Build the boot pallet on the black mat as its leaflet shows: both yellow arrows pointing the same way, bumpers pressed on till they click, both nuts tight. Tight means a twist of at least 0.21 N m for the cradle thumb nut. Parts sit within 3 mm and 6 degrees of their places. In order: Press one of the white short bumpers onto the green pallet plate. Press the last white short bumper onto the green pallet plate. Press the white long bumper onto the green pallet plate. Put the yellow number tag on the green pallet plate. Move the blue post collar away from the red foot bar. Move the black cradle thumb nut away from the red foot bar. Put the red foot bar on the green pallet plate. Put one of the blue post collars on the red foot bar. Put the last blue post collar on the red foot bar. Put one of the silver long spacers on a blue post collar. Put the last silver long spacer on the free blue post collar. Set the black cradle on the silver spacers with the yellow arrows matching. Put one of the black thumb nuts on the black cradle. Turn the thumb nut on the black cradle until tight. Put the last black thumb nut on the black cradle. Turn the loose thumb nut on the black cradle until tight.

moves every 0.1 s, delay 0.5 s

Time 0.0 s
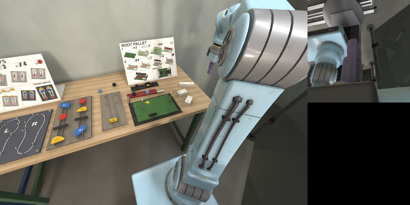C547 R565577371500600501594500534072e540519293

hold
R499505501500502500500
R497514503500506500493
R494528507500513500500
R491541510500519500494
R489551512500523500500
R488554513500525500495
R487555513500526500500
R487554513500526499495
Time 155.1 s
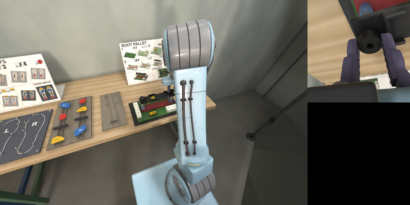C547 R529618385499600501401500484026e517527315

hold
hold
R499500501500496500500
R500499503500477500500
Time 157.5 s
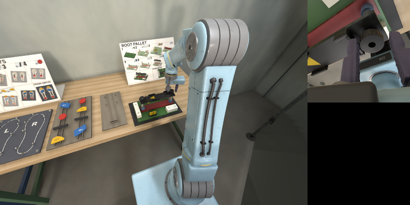C547 R521618385499600501600501509035e531525315

R507500497500448500500
R508500499500449500500
R507501500499449500500
R507501501499448500500
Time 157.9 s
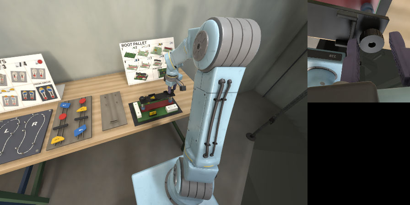C547 R523618382500600501564499577035e535525313

R505500503500448500500
R504500506500448500465
R503500505500462501500
R502500503500482501500
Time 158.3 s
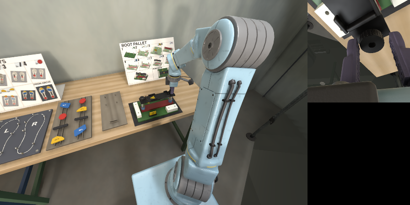C547 R526618381500600501491499600035e540525312

hold
hold
hold
hold
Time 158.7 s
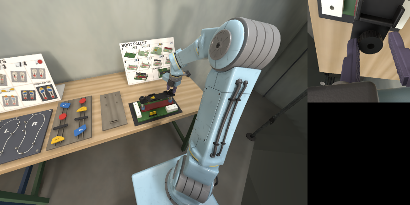C547 R528618382500600500425500566031e545526314

R498500499500514500500
R497501498500535500500
R495501497500548500500
R494501498500551500500
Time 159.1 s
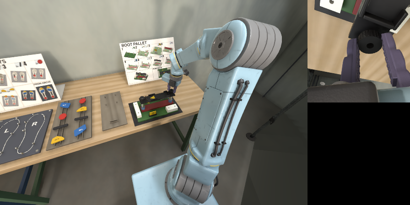C547 R528618383499600501420499560027e546526314

R494501499500552500500
R494501500500552500500
R494501501500551500500
R495501503500552500500
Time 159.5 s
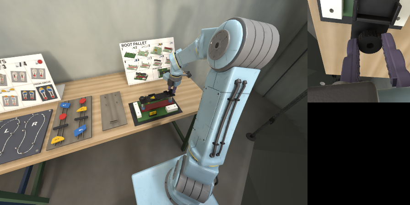C547 R527618382499600500444499583026e544526314

R495501503500552500500
R496501504500552500500
R497501505500552500500
R498501505500552500500
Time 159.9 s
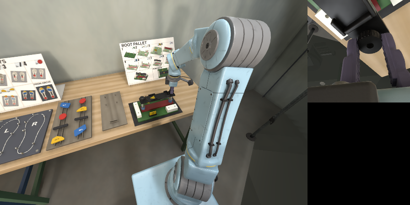C547 R525618382499600501519500598026e539525313

R499501506500554500500
R500501506500554500500
R502501506500555500500
R503501505500555500500e495502504
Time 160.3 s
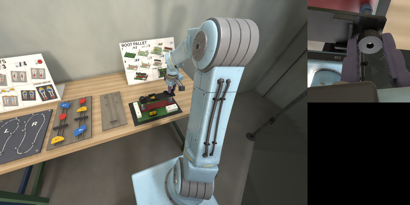C547 R523618383499600501582500557026e535525313

R504501505500555500500
R505501504500554500500
R505501503500555500500
R506501502500557500500
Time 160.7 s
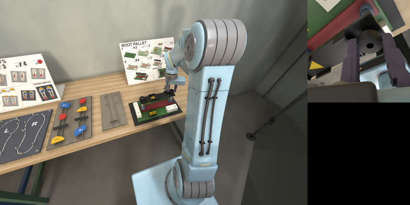C547 R522618386499600501598501480026e531526315

R506501500500557500500
R506501499500557500500
R506501498500557500500
R505501497500557500500
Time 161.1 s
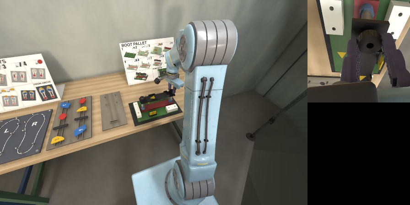C547 R524618388499600501552501415026e528526316

R504501496500556500500
R503501495500555500500
R502501494500554500500
R501501495500549500500
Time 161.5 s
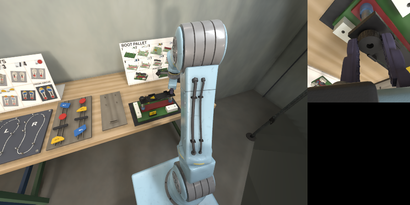C547 R526618388500600501469500405026e524527317

R500501497500529500500
hold
hold
R499501500500499500515
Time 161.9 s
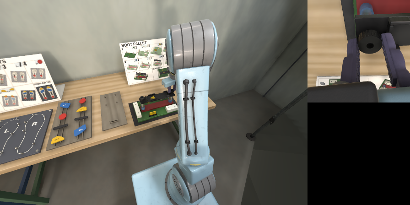C547 R528618386499600501408500460026e519527316

R499501500500499500508
hold
hold
hold
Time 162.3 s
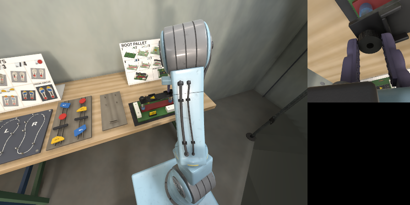C547 R529618385499600501400500495026e516527315

R499500502500485500500
R500499505500463500500
R499498508500448500500
R498499508500444500500
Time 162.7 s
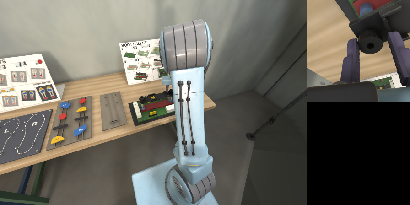C547 R529618385500600501400500495035e516527315

R496499506500443500500
R494500505500443500500
R492500503500443500500e513499502
R492500501500443500500
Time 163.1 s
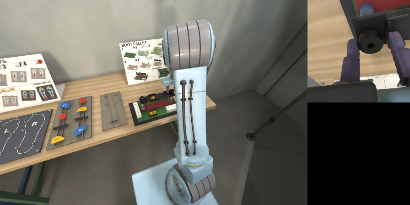C547 R529618386500600501408500461035e518527315

R493500500500442500500
R492501498499444500500
R493501497499443500500
R494500495500442500500
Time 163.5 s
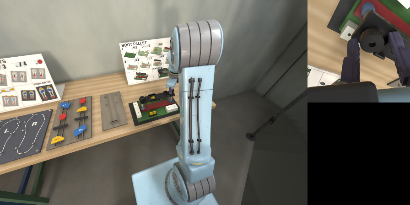C547 R527618389500600501469501405035e522527317

R495500494500443500500
R496500493500445500500
R498500493500446500500
R500500492500446500500
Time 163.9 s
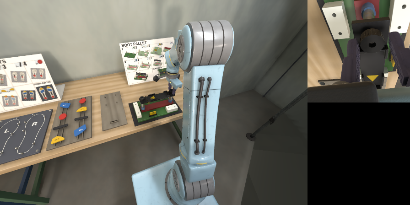C547 R523618388499600501552501415035e527527317

R501500493500446500500
R502500493500448500500
R504500494500448500500
R505500494500448500500
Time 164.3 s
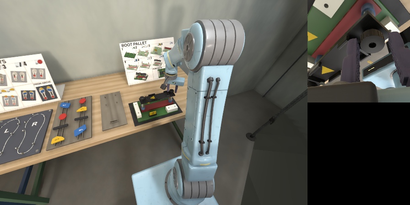C547 R521618386499600501598501482035e530526316

R506500496500447500500
R506500497500448500500
R507500498500448500500
R507500499500448500500
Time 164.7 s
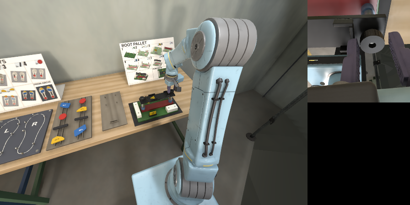C547 R522618383499600501581500558035e534525314

R507500501500449500500
R506501503500448500500e515503503
R505501505500448500500
R504500505500457500465
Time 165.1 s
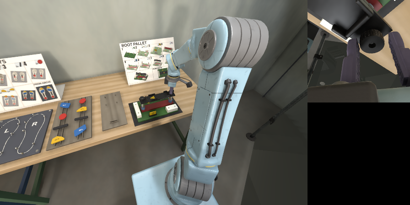C547 R525618381500600500516500599035e538525312

R501500503500477500500
R500500501
hold
R500500501500500500500
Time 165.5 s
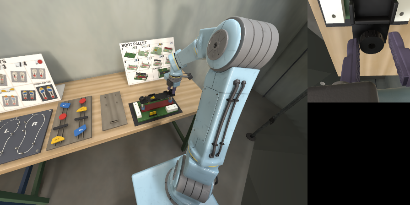C547 R527618382500600501441499581035e543525313

hold
R499500500500508500500
R498500499500528500500
R496501498500545501500
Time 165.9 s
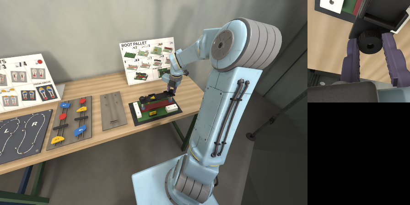C547 R528618383500600501420499560027e546526314

R495501498500552501500
R494501499500554500500
R495501500500552500500
R495501501500552500500
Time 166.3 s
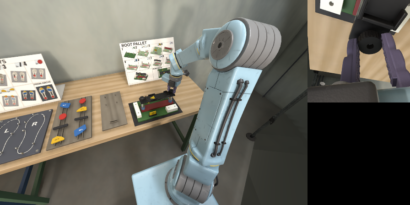C547 R528618382500600501426499567026e546526314

R495501502500552500500
R496501503500552500500
R496501504500552500500
R497501504500553500500
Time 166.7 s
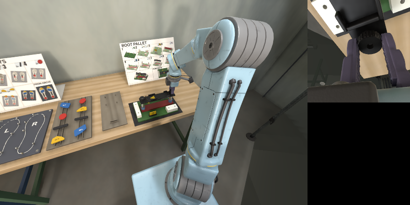C547 R525618382499600500494500600026e541525313

R498501505500553500500
R499501505500553500500
R500501505500554500500
R501501505500555500500
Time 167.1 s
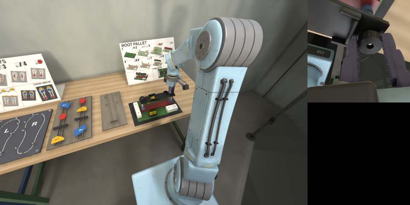C547 R523618382499600500565500576026e537525313

R502501505500555500500
R503500504500554500500
R504500504500555500500
R505500503500556500500
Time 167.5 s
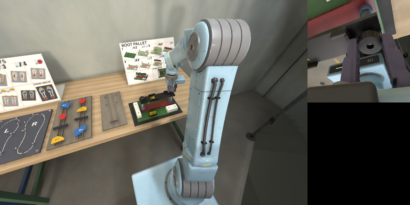C547 R522618385499600501600501507026e532526315

R505500502500557500500e494501501
R506500500500556500500
R506500499500556500500
R505500498500557500500
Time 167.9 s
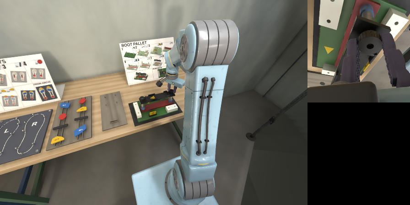C547 R523618387499600501573501432026e528526316

R505500497500557500500
R504500496500556500500
R503500495500557500500
R502500495500556500500
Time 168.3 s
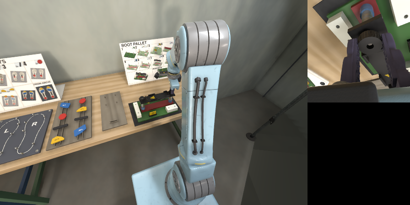C547 R526618388499600501497501400026e525527317

R501500495500552500500
R500500497500534500500
R499500499500513500500
hold
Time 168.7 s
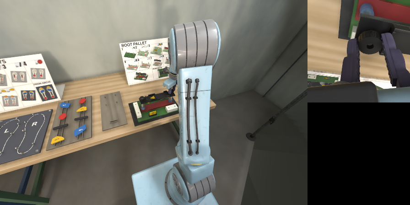C547 R528618387500600501422500437026e521527316

hold
R500500501500500500515
R500500501500500500508
hold
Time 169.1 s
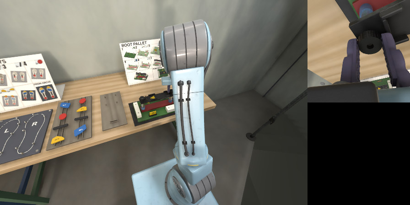C547 R529618385500600501400500494026e516527315

R499500500
R499500502500489500500
R500499505500467500500
R500498507500450500500
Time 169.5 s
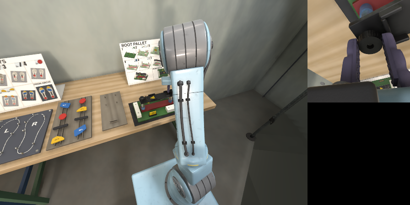C547 R529618385500600501400500495031e516527315

R498499507500445500500
R496500506500444500500
R494500505500444500500
R494500503500445500500
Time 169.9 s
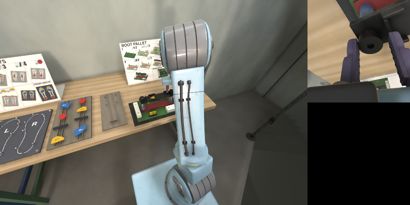C547 R529618386500600501401500483035e516527315

R493500502500443500500
R492500500499443500500
R492500498499444500500
R492500497500444500500
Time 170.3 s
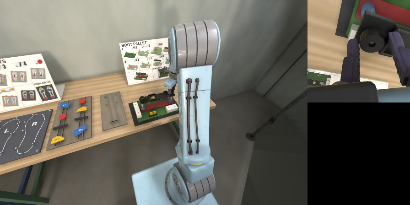C547 R528618388500600501445501416035e521527317

R494500496500444500500
R495501495500444500500e512498497
R496501494500445500500e512498497
R497500493500445500500
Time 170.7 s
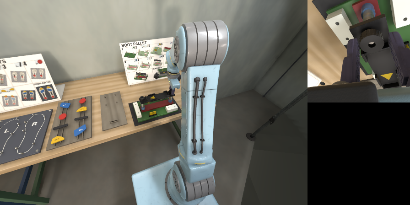C547 R524618389499600500527501404035e525527317

R499499492500446500500
R501500492500446500500
R502500493500448500500
R503500494500448500500
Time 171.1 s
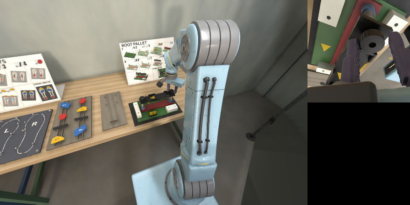C547 R522618387499600501589501455035e529526316

R505500494500448500500
R505501495500449500500
R506500497500449500500
R506500499500449500500
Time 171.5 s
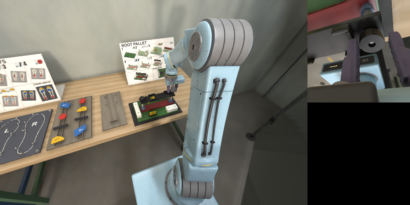C547 R522618383499600501594500534035e533525314

R507500501500451500465
R504501502500467500500
R502500501500487500500
hold
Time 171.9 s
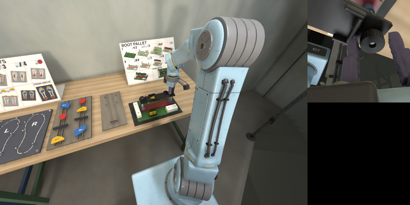C547 R523618381500600500543500590035e537525313

hold
hold
R500500500500501500500
R498500500500517500500
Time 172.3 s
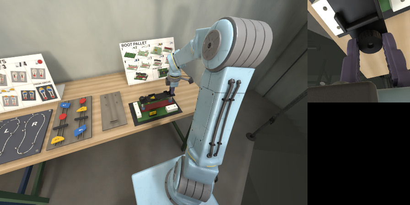C547 R526618381500600500487499599027e540525313

R496501501500538500500
R495501502500548500500
R495501503501551500500
R496501503501552500500
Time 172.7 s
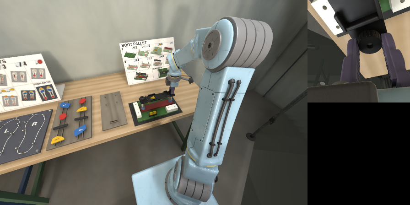C547 R526618382500600500486499599026e541525313

R496500504501553500500
R497500505500553500500
R498500506500553500500
R499500506500553500500
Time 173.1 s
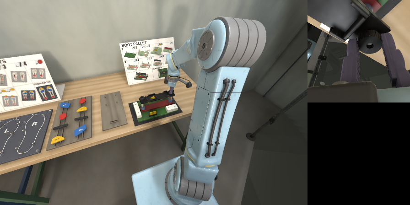C547 R524618382500600500540500592026e538525313

R501500506500554500500
R502500506500555500500e495502504
R503500505500555500500
R504500505500556500500
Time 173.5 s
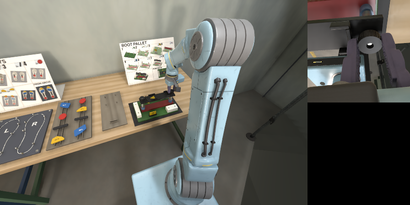C547 R522618384499600500593501536026e534525314

R505500504500556500500
R505500503500555500500
R506500501500556500500
R506500500500554500500
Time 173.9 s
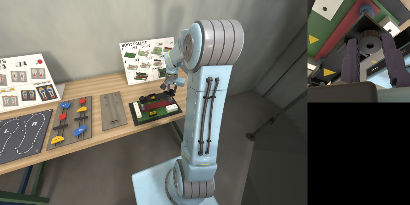C547 R522618386499600501591501458026e530526316

R505500499500542500500
R503500499500531500500
R502500499500526500500
R502500499500526500500
